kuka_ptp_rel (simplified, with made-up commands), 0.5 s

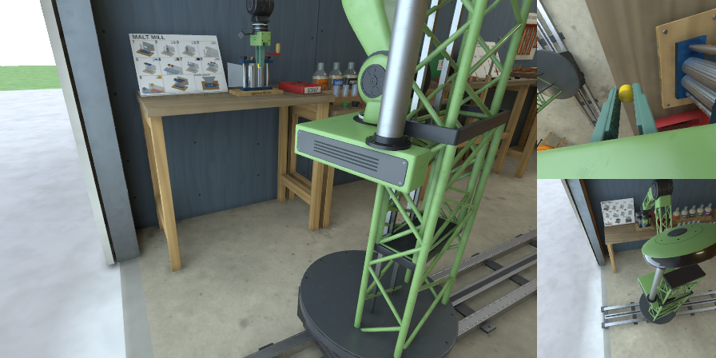R joints 9 29 115 0 36 -85, 740 -102 932, 0 0 -100, 97 -24 0, 21. Torso joints 560. Base. Camera -367 773 1018, 70 -59 -40, -64 -77 1

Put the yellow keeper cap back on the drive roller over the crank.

PTP_REL {A1 2.71, A2 -0.45, A3 -12.68, A4 0.00, A5 13.13, A6 -2.71}
GRIP(0.0)
